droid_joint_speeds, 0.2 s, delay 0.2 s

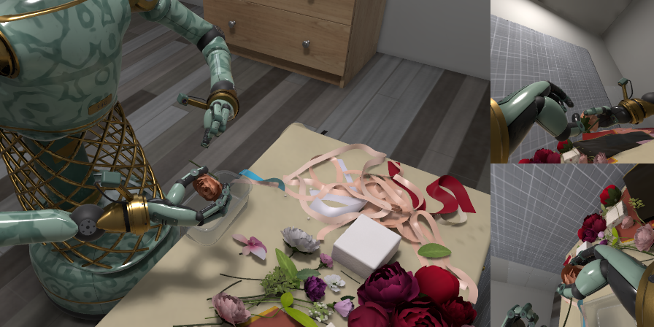R joints 33 51 119 105 21 -6 -34, 429 -42 579, 9 98 19, 93 -1 -38, 33, tips 14 17 104, 18 61 105, 3 64 106. L joints 17 48 132 115 -155 16 45, 374 17 595, 29 -89 -36, -53 16 -83, 7, tips 14 -26 91, 15 -53 91, 5 -36 62. Torso joints 313. Camera 762 -447 1069, -42 63 -65, 84 55 -1

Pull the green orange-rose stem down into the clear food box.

[-0.01, -0.01, 0.00, -0.02, 0.00, -0.01, 0.00, 0.77, 0.000, 0.000, 0.000, 0.000, 0.000, 0.000, 0.000, 0.000, 0.000, 0.15, -0.23, -0.26, -0.24, 0.27, 0.05, -0.40, 0.92, 0.000, 0.000, 0.000, 0.000, 0.000, 0.000, 0.000, 0.000, 0.000, 0.004]
